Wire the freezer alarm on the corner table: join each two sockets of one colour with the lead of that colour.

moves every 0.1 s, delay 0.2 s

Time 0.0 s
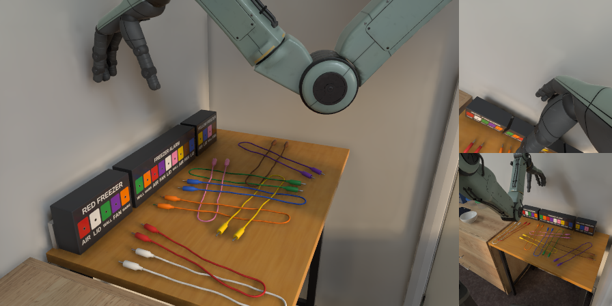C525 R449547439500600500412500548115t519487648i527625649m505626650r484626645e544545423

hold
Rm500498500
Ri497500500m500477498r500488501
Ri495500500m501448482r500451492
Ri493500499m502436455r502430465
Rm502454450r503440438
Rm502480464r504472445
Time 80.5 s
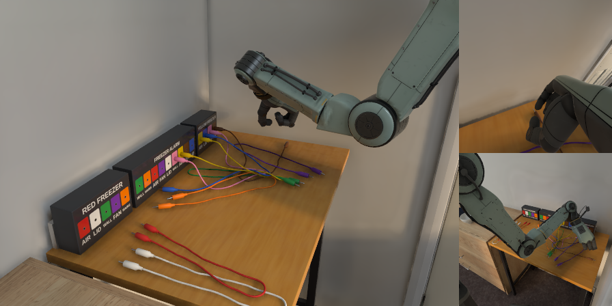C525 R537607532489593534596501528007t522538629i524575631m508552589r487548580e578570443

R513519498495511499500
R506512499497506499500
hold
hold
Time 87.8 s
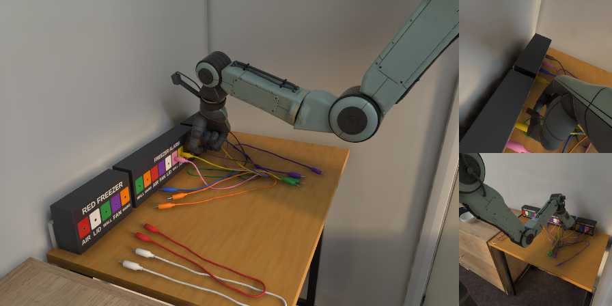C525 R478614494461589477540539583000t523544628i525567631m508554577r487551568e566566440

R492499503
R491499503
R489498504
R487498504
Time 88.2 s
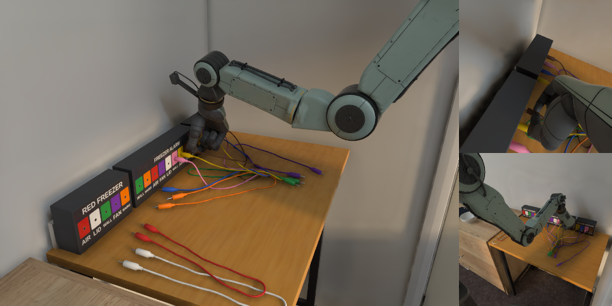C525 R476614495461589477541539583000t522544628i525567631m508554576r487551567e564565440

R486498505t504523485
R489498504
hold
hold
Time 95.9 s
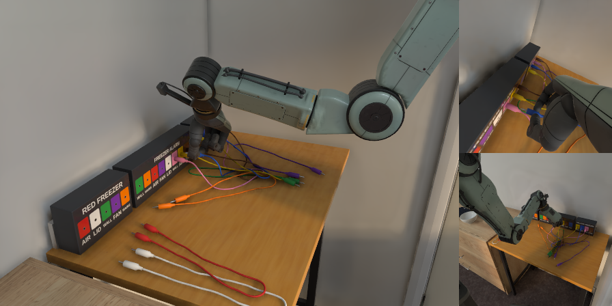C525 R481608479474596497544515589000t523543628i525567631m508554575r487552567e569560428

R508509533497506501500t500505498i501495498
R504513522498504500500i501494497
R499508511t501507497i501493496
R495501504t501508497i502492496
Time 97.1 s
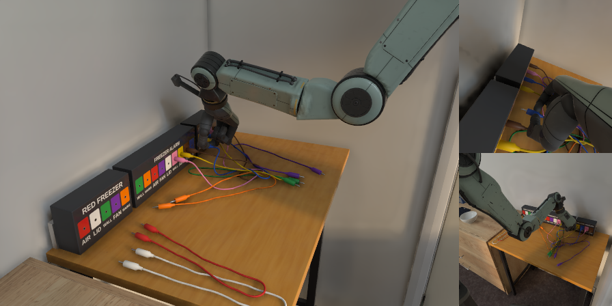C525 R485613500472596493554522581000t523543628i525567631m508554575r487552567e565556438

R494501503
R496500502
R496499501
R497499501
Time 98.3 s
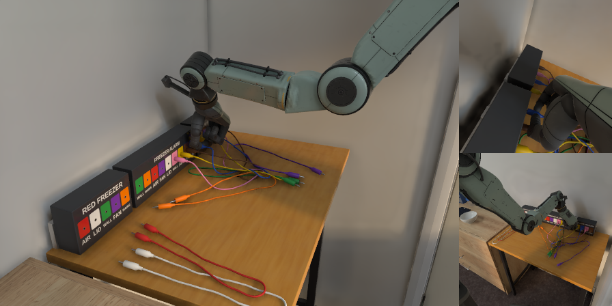C525 R480614502474596491554522581000t522543628i525567631m508554576r487552567e559552441

R493499503t504524486
R491499504i505478485r500500499
R489499505
R487498505
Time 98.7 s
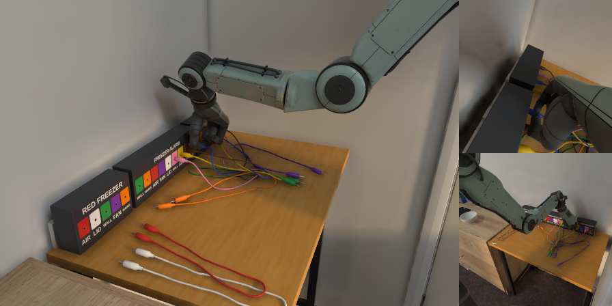C525 R479614502475596491554522581000t522544628i525567630m508554576r487552568e558551442

R487498505
R488498505
hold
hold
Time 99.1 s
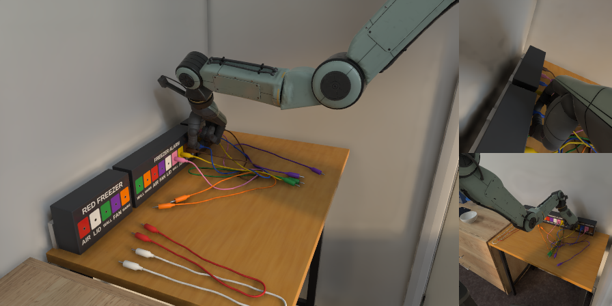C525 R478614503475596491554522581000t519545628i524568631m508554576r487552567e555550443

R494498501t505517490i504481488
R496498500t502506497i501493497
R498498500t500499500i500500501
R499498499i500501500
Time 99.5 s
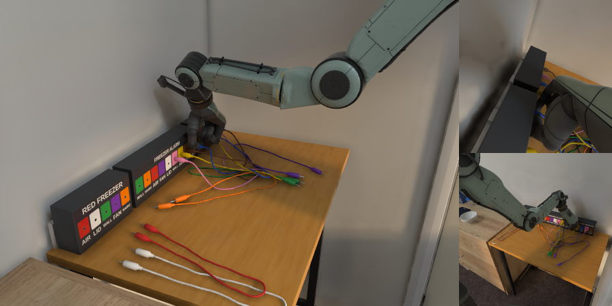C525 R477614503474596491554522581000t519545628i525568631m508554576r487552567e556550443

R499498499t500499500
R501497498t500501500i500498499
R505488497501497499500t500498500i500500499
R508480493502494500500t500495500i500503498m500500501r500500501
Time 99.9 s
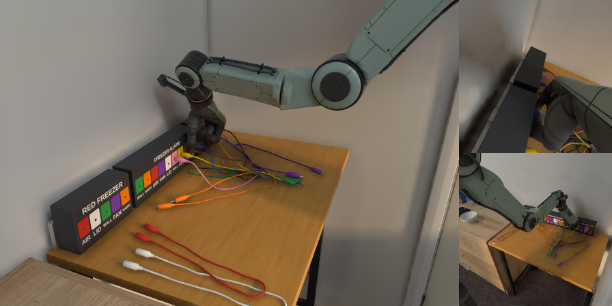C525 R477614503474596491554522581000t519544628i524570632m508554576r487551567e556550443

R507481481503489500500t502493500i500506497m500499506r500498505
R504489470504483500500i500505499m500500507r500499506
R498497461505479500500t503497500m500500507r500499506
R494502456505477500500t502499501i500500501m500500507r500499506
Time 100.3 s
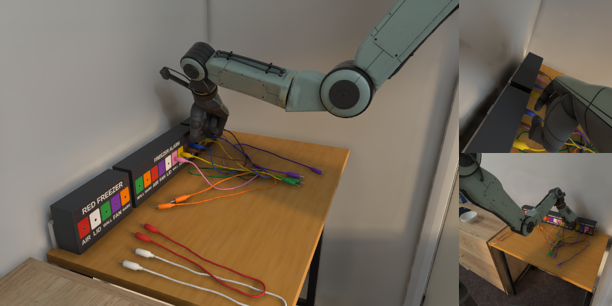C525 R480607499475597492546519587004t519540628i524573630m508553578r487551569e561554439

R494504453505477501500m500499506r500499506
R494504453505477502500r500499504
R494504454505476503500m500500502
R494504455504476504500
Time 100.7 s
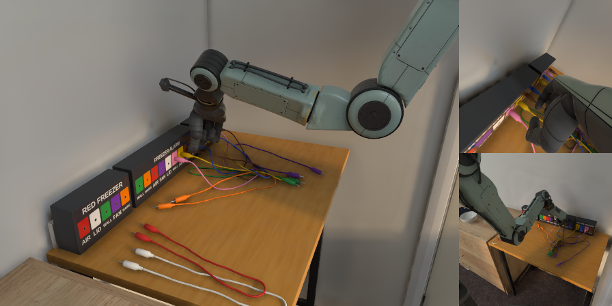C525 R478607480478597492514512598008t522537629i524576631m508552587r487549577e572561429

R494509459503479504500r500500501
R495515466503483504500
R497519477502487503500
R498519487501491502500
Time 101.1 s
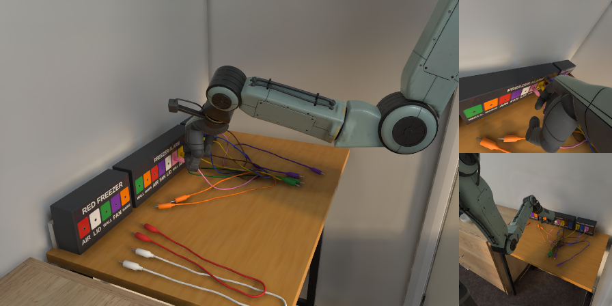C525 R475609461476597491479504598008t522537629i524576631m508552589r487549579e583565422

R499512494501496502500
R500504498500499501500
hold
hold
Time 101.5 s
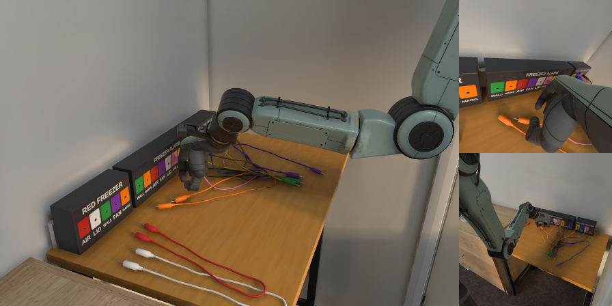C525 R474616453474596491465500594008t522537629i524576631m508552589r487549580e589566420

R497510497500502500500
R494519493500504500500
R495518494500504501500
R498514498
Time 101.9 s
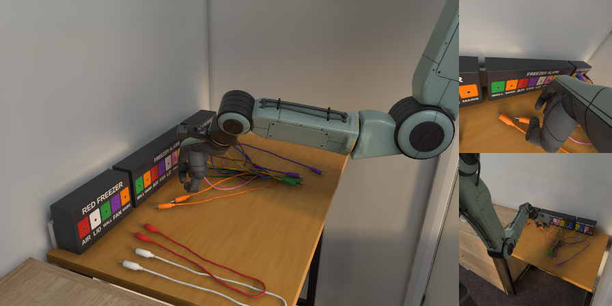C525 R474618453474596490466500594008t522537629i524576631m508552589r487549580e588566420

R501510500500500500500
R501506501t500501500i500498500
R500504501t500504500i500495500
R500504500i500495500
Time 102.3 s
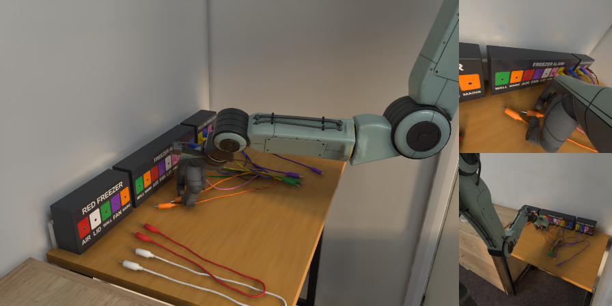C525 R472625451473596491469500595008t522537629i524576631m508552589r487549580e587566419

Ri501495500
Ri501495500
Rt500497500i501495500
Rt500499500i500499500
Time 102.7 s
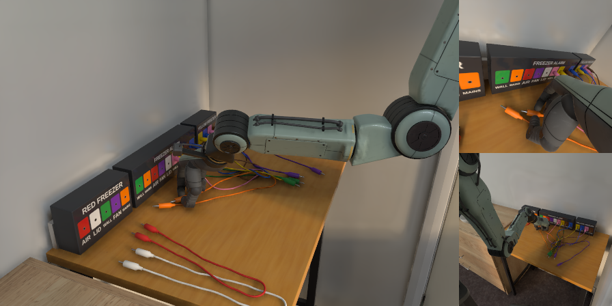C525 R473625451473596491469500595003t522540629i524570631m508552589r487549580e586566419

Rt500504499i500496498m500500499r500500499
R500503500t501509497i501493496m500500496r500500496
Rt501512496i502490495
Ri502491495m500500496r500500496
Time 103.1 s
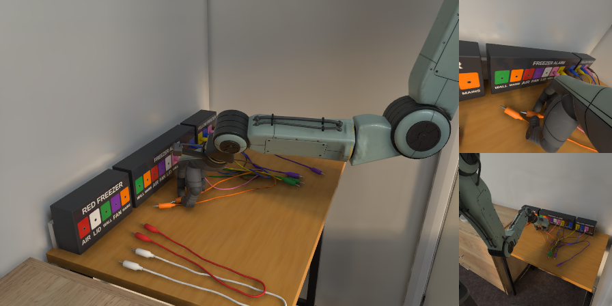C525 R472626451473596491469500595002t522539628i525567631m508552589r487549580e586566419

Ri502491495m500500496r500500497
Rm500500496r500500497
R500502500t501511496m500500496r500500497
R500498500i501491495m500500496r500501497
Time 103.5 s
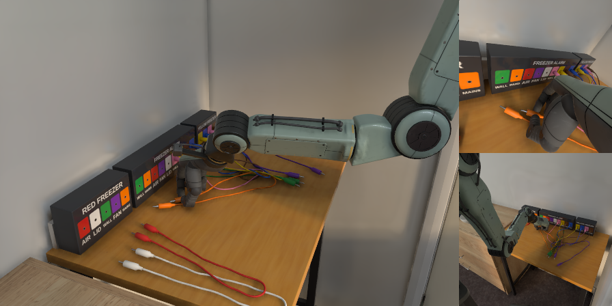C525 R472626451473596491469500595000t523541628i526566630m508553584r487549575e586566419

R501494500
R505489497t500509496i500491496m500500497r500501497
R512486492t500506497i500494497m500501497r500501497
R522488485500501500500t500505498i500495498
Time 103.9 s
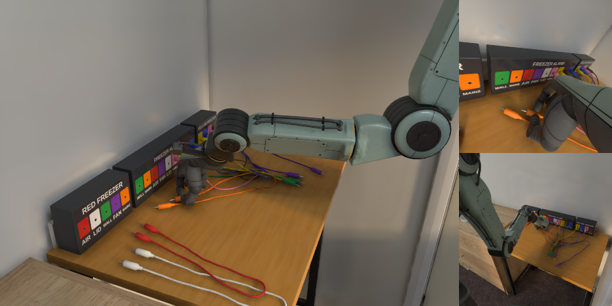C525 R473624451474596491469500595000t523541629i526566630m508553579r487550571e587566419

R532494480500502500500r500501498
R536498477500502500500t500507497i501493496
R537500477t501508497i502492496
R536500477500501500500t501509496i502491495
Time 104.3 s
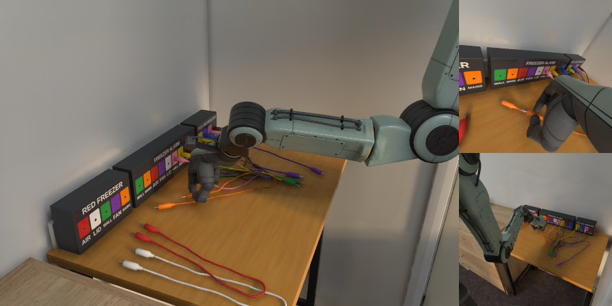C525 R482620445473596492471500596000t522541629i525566631m508554576r487551568e596567418

R536500476500502500500t501510496
R537502476t501511495i501490494
R535504478499501499500
R527507483499501499500i502490494
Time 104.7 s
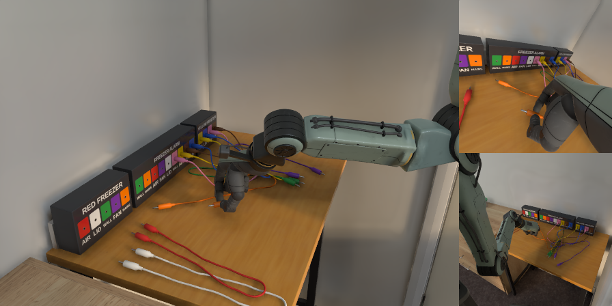C525 R498619435473596493473499596000t522542629i525566631m508554576r487551567e612568417

R517510488
R508511494t501509496i502491495
R502510498t500506497i501494497r499501500
R500507499t501505498i501495498
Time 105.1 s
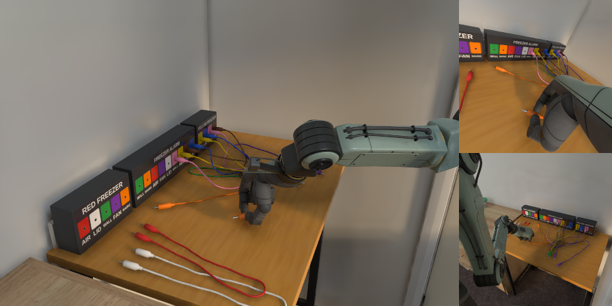C525 R510622427473596493475500597000t522542629i525566631m508554576r487551567e622567420

R500504500i501495497
hold
hold
Rt500504498i501496498
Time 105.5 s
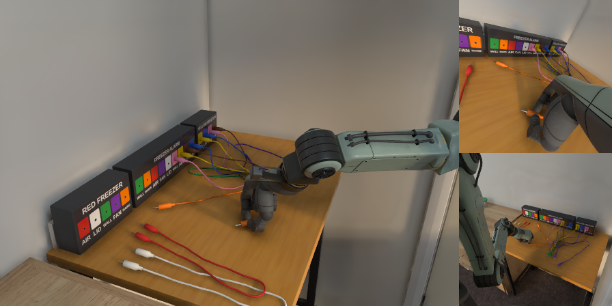C525 R511625426473596493474500597000t522541629i525566631m508554576r486552567e622567420

R500501500t500501499i500499499
Rt500499500i500501500
hold
Rt500499500i500501500
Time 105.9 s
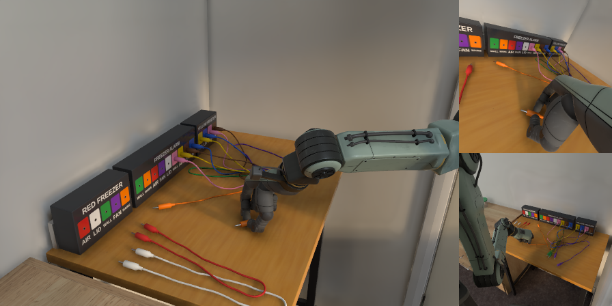C525 R511625426474596493474500597000t523541629i525566631m508554576r486552567e622567420

Rt500499500
Rt500496500i499503500
Rt500492501i499509499m500499504r500498503
Rt500491502i499511499m500498508r501497507
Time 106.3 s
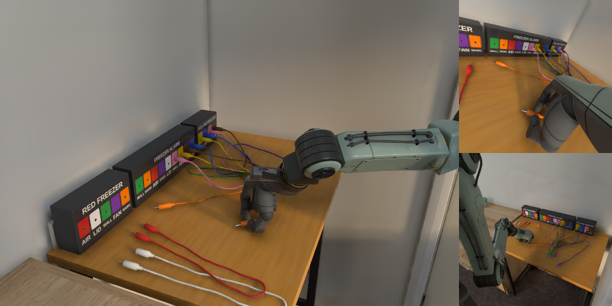C525 R511626426474596493474500597002t523540628i525568631m508554576r486552567e622567420

Rt499493501i499507500m500499510r501497508
Ri500501500m500500507r501498508
Rm500501506
Rr500500503
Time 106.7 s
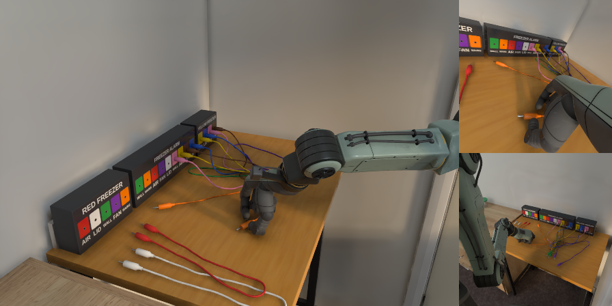C525 R511625427474596493474500597013t523533629i523578630m508552583r487549574e622567420

Rt500499500i500499500r500500502
R500498500i500499500
R500488500500501500500t500504500i500499500
R498477499500502500500
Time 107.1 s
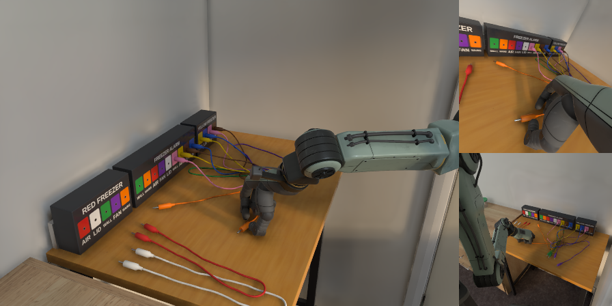C525 R511626427474596493474500597014t522531629i524577630m508553589r487548579e622567420

R487477492499505500500t500505500
R474484485499509500500t500500499i500499500
R464493480499511500500t500502499i500496499m500500499r500501499
R458498476498512500500t500501500i500499500m499500501r500501500
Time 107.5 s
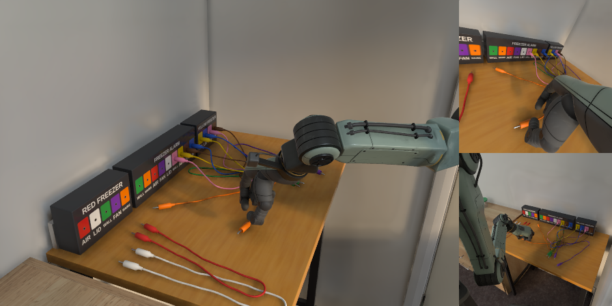C525 R509618425473596493478501598010t522535629i524576630m508553589r487548580e618567420

R458499476498512499500t500502499i500498499m499500500
R459499476498511499500t500501501i500502501m500500501r500500501
R459499476498510500500
R459499477498510500500t500500501
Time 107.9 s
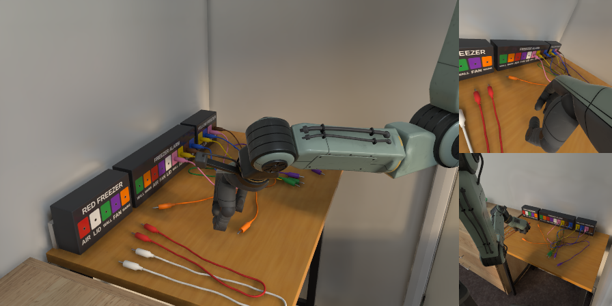C525 R491616415472596496496503600007t522537628i524574630m508553589r487549579e595567413

R460500477498511500500
R461500477499510501500
R468499481499508501500
R477499487498506500500
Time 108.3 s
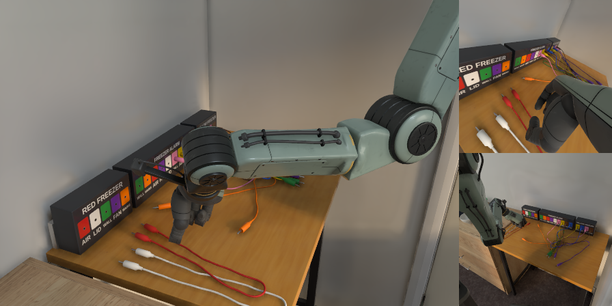C525 R473616405472596498513506599008t522537629i524575631m508553590r487549580e570560404

R487499493499503500500
hold
hold
R497510501499501500500
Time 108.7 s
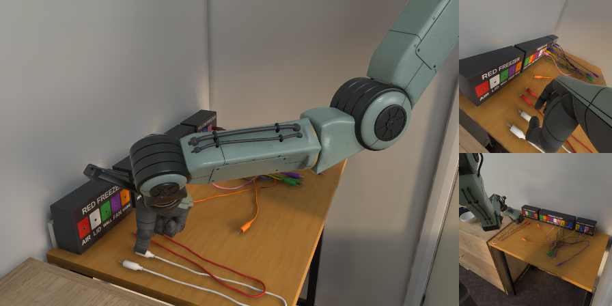C525 R462616399472596500523507597008t522537629i524575631m508553590r487549580e556551397

R494519502499502500500
R496519502
R499514501
R500509500
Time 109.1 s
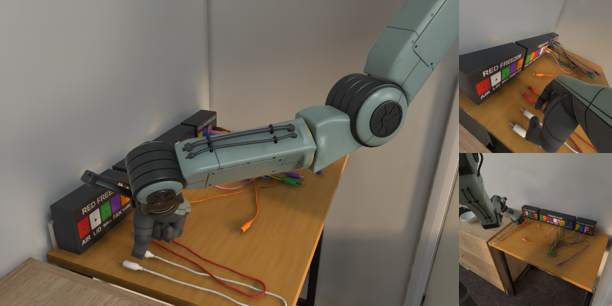C525 R461620399472596500524507597008t522537629i524575631m508553590r487549580e553550397

R500506500t500502500i500498500
R500504500t500505500i500495500
R500503500i500495500
Ri501495500
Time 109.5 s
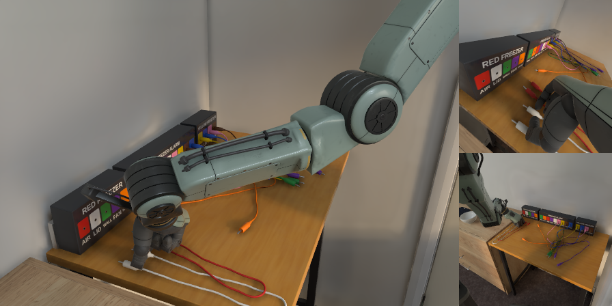C525 R460625399471596500525507597007t522538629i524575631m508553590r487549580e552549397

R501503501t500502500i501495500
Rt500502500i501494500
Rt500500499i500497498
R500503500t501506497i501493496m500500497r500500497
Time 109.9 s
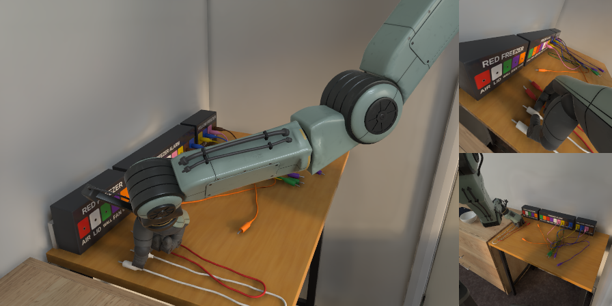C525 R460625399471596500524508597000t522542629i525569631m508553590r487549580e552549397

Rt501510495i502490494m500499496r500500496
Rt501511496i502490495
Rm500500496r500500497
Rm500500496r500500497
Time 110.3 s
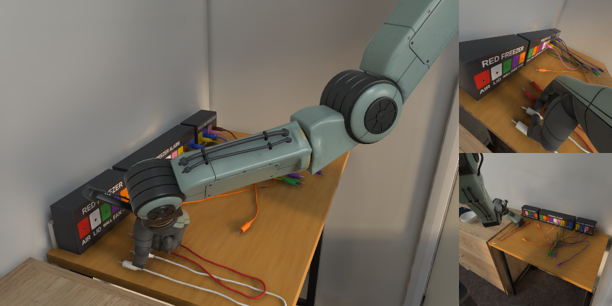C525 R460625399471596500524508597000t522543628i525567630m508552587r487549577e552549397

Rm500500496r500500497
R501502500m500500496r500500497
R501498500m500500496r500501497
R501493501
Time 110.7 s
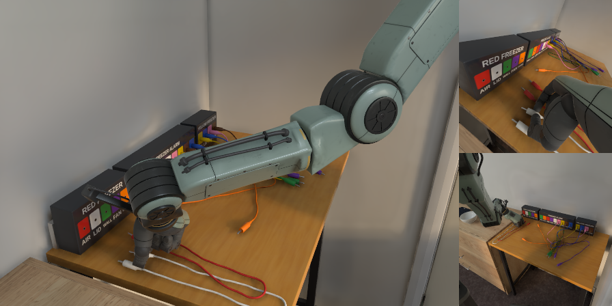C525 R460625399471596500525508597000t522543628i525567631m508552582r487549574e551549397

R501484503502501500500i502489494m500501497r500501497
R501476507504502499500
R503470516505503498500t502510495m500501498r499501497
R505468527507504498500
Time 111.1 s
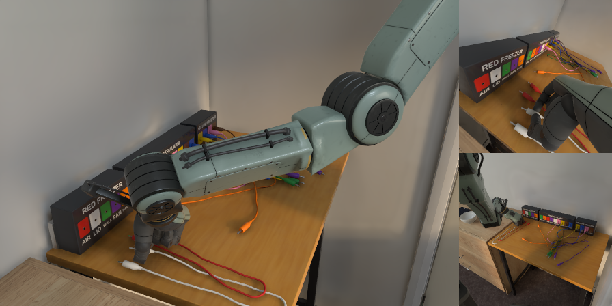C525 R461622400472596501525506597000t522544628i525567631m508552578r487550570e553549397

R508479538508504497500
R510493546508504497500
R510499549508504497500
R510500550508504497500
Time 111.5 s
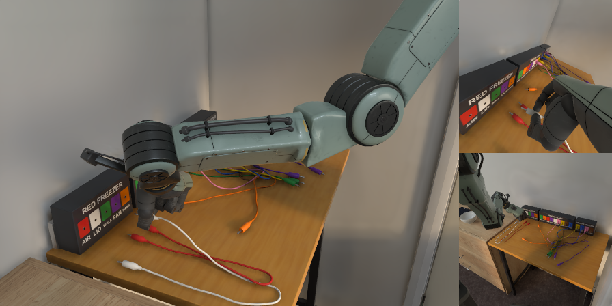C525 R463610412475596512530496595000t522543628i525567631m508553576r486551567e554551400

R511500550508504497500
R511500550508504498500
R510500549508504498500
R511501549508504497500
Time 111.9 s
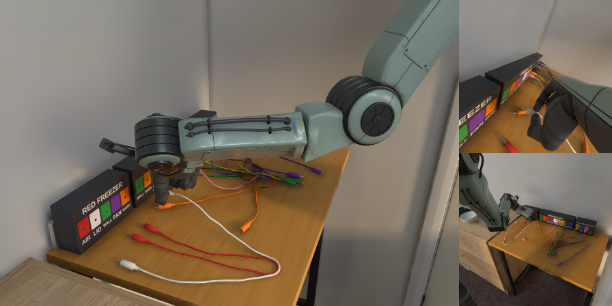C525 R468610434481595524535484592000t522544628i525567631m508553576r486551567e556553407

R510500549509504497500
R509501547509504497500
R507506539507503497500
R504509529505502498500
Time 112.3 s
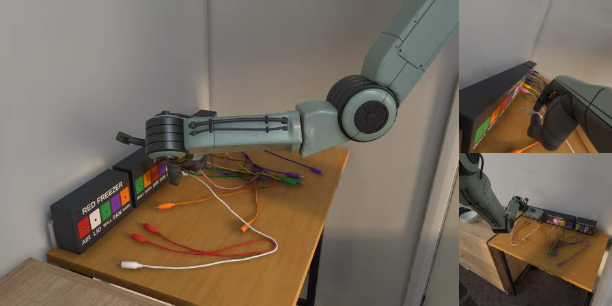C525 R473610457486592536540472587000t522544628i525567631m508553576r486551567e557555414

R499506517
R496502507
R496500501
hold
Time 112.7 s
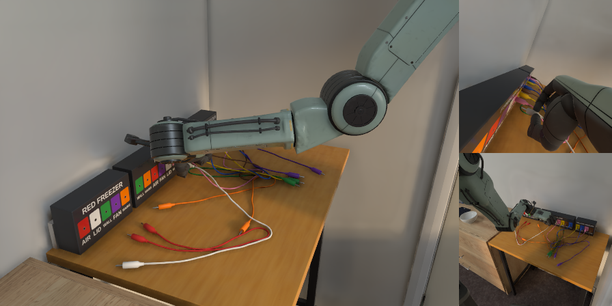C525 R475612471491590543541464584000t522544628i525567631m508553576r486551567e555553418

hold
hold
R495502502500499501500
R490505503500498501500
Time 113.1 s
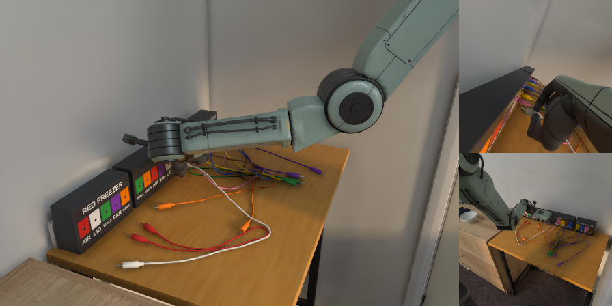C525 R474612471491590543541464584000t522544628i525567631m508553576r486551567e554552418

R490504503
R493501503
R495499502
R497500502
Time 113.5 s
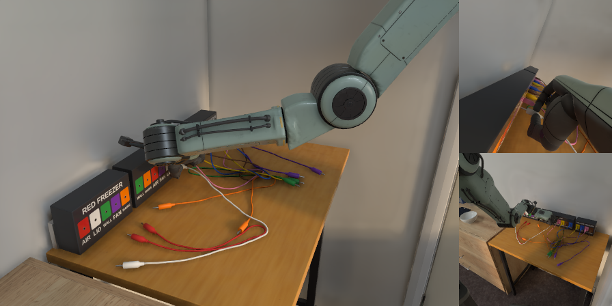C525 R470614473489590543540464584000t522543628i525567631m508553576r486551567e551551418

R496499502
hold
R496499501
R496500501
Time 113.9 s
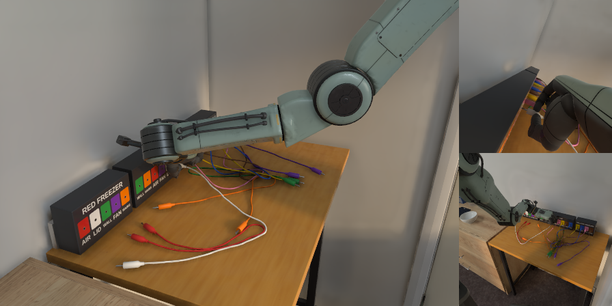C525 R469614473489590543540464584000t521544628i525567631m508553576r486551567e549549419

hold
hold
hold
hold
hold
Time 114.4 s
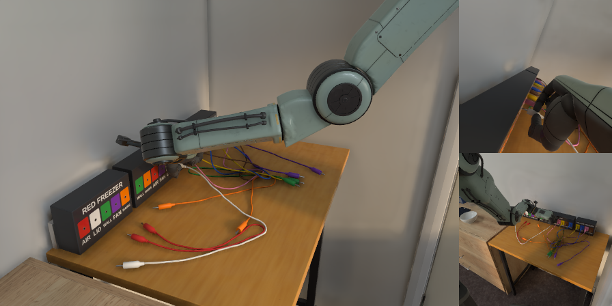C525 R469614473489590543540465584000t521544628i525567631m508553576r486551567e548549419

hold
R500499500
R504499498
R508498496
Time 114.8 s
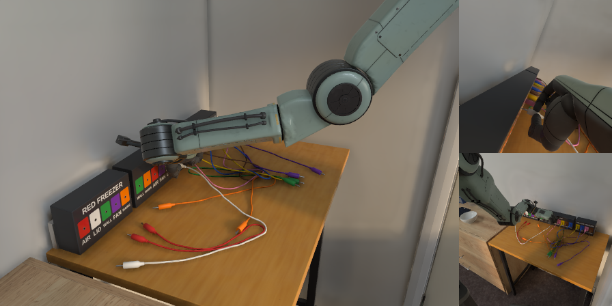C525 R469614473489590543540465584000t521544628i525567631m508553576r486551567e548549419

R511496495
R510497496
R506499498
hold
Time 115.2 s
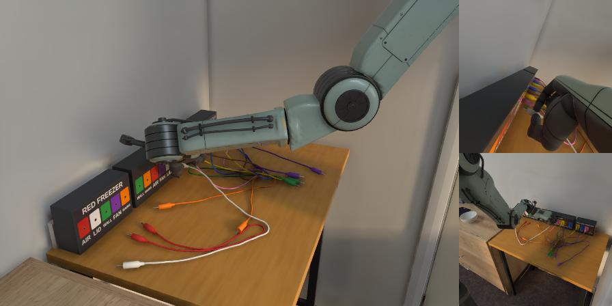C525 R472613472489590543540465584000t522544628i525567631m508553576r486551567e553552418

R500500500
hold
hold
hold
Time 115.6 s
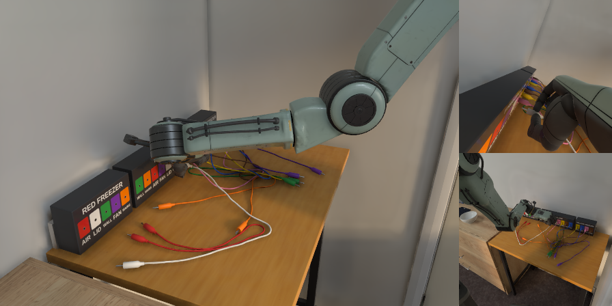C525 R473613471489590543540465584000t522544628i525567631m508553576r486551567e555553418

hold
hold
hold
R494502503500502499500
R489504505499503497500
